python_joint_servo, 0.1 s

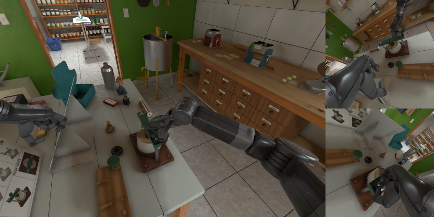R joints 62 29 -65 96 60 -65 9, 501 -26 167, 1 0 -100, 63 77 1, 11, tips 17 28 107, 18 65 108, 6 44 65, -10 42 57, -22 42 52. L joints 118 78 -109 114 101 -58 -5, 421 301 311, 0 -1 -100, -77 64 0, 18, tips 17 -24 106, 17 -70 108, 6 -44 74, -10 -40 66, -22 -39 59. Torso joints 361. Base. Camera 80 -7 665, 78 -8 -62, -10 -99 0
right.servo_j([1.076, 0.498, -1.131, 1.673, 1.044, -1.135, 0.159])
right.gripper.move(0.011)
right.move_thumb(0.017, 0.028, 0.107)
right.move_index(0.018, 0.065, 0.108)
right.move_middle(0.006, 0.044, 0.065)
right.move_ring(-0.010, 0.042, 0.057)
right.move_little(-0.022, 0.042, 0.052)
left.servo_j([2.057, 1.355, -1.899, 1.991, 1.770, -1.011, -0.081])
left.gripper.move(0.018)
left.move_thumb(0.017, -0.024, 0.106)
left.move_index(0.017, -0.070, 0.108)
left.move_middle(0.006, -0.044, 0.074)
left.move_ring(-0.010, -0.040, 0.066)
left.move_little(-0.022, -0.039, 0.059)
torso.move(0.361)
base.move(0.000, 0.000, 0.000)

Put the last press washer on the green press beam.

right.gripper.move(0.016)
right.move_thumb(0.017, 0.024, 0.107)
right.move_index(0.017, 0.070, 0.108)
right.move_middle(0.006, 0.043, 0.069)
right.move_ring(-0.010, 0.040, 0.060)
right.move_little(-0.021, 0.040, 0.054)
left.move_little(-0.021, -0.039, 0.059)
